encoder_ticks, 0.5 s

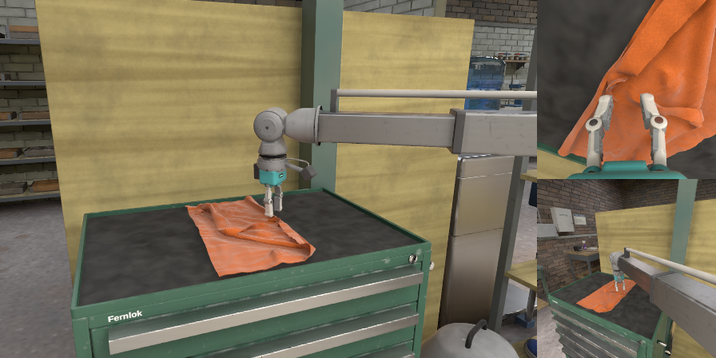R joints -41 232 236 -3 -90 15, 776 608 1008, 3 -5 -100, -43 90 -6, 29. Torso joints 703. Camera 56 1113 1306, 80 -55 -25, -56 -83 0
1586,232,236,2011,1019,2223,29,703

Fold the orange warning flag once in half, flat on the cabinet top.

1607,232,235,2042,1025,2432,16,703
